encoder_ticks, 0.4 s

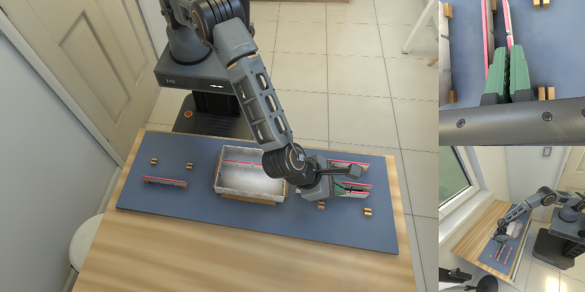R joints -39 62 63 -118 -45 -100, 503 506 47, -9 73 -68, 99 12 0, 3. Torso joints 419. Base. Camera 809 346 684, -50 -20 -84, -23 97 -9
1607,2754,2764,703,1538,908,3,419,0,0,2048

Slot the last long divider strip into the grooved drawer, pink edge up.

1607,2744,2768,697,1534,917,0,419,0,0,2048
